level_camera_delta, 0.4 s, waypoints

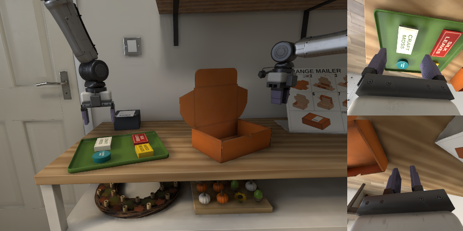R 396 134 717, -1 100 0, 88 1 48, 24. L -273 180 675, 0 100 0, 97 0 23, 81. Base. Camera 288, -1 25 97, 100 3 0

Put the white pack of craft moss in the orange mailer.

R500500500 L504565499500500500496
